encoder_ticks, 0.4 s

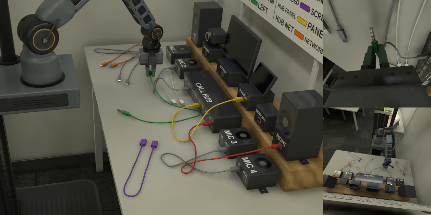R joints -19 46 101 0 34 -64, 498 152 66, -1 0 -100, 99 -11 -1, 12. Torso joints 541. Base. Camera 88 -1450 889, 24 82 -51, 97 -26 4
1831,2572,3194,2050,2431,1315,12,541,0,0,2048

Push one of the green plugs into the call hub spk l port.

1879,2620,3116,2048,2461,1784,0,541,0,0,2048
